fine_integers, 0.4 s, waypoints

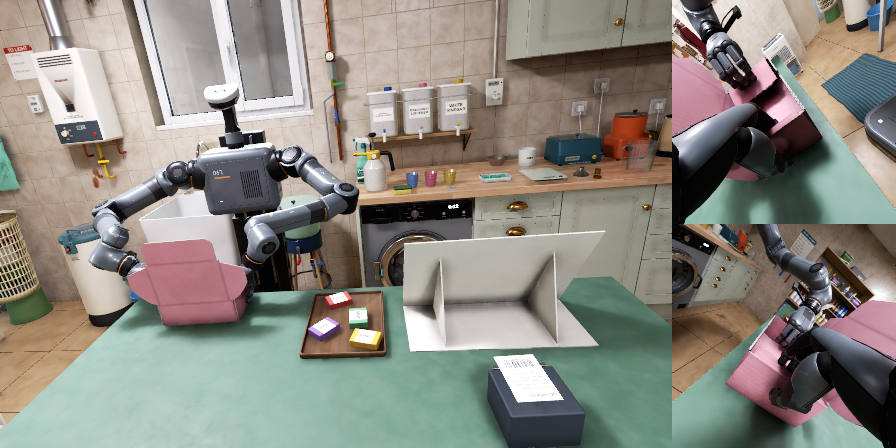R 502 -173 66, 5 34 -94, 9 94 34, 37, tips 17 21 123, 26 74 124, 6 75 124, -15 72 121. L 520 41 23, 0 3 -100, 7 100 3, 3, tips 17 -39 122, 25 -58 124, 6 -59 122, -14 -60 120. Base. Camera 1535 335 614, -94 1 -35, 5 99 -10
50186,-17281,6601,1432,30604,5386,3692,1703,2120,12314,2600,7388,12427,560,7535,12427,-1484,7226,12108,52001,4107,2333,-1079,-31385,-507,334,1697,-3887,12215,2452,-5820,12405,560,-5922,12200,-1379,-6026,11970,0,0,0

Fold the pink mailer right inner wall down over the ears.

50290,-17556,4905,1526,31195,1280,2924,1704,2574,12259,2593,7102,12387,560,7269,12390,-1511,7020,12108,51935,4157,1912,-1072,-31339,-547,0,2097,-6690,10818,2353,-4037,11614,560,-4984,11726,-1477,-5703,11851,3,0,3
